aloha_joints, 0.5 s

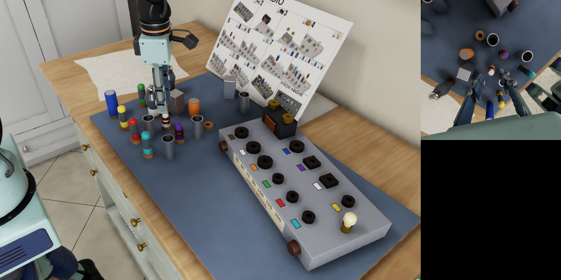R joints -46 24 -34 115 18 46 39, 441 128 109, 0 0 -100, -61 -79 0, 43. Torso joints 416. Base. Camera 117 -523 600, 44 61 -66, 81 -59 0
[-0.796, 0.424, -0.589, 2.001, 0.321, 0.805, 0.684, 0.31, 0.416, 0.000, 0.000, 0.000]

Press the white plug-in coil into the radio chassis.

[-0.750, 0.512, -0.539, 2.030, 0.399, 0.700, 0.619, 0.31, 0.417, 0.000, 0.000, 0.000]
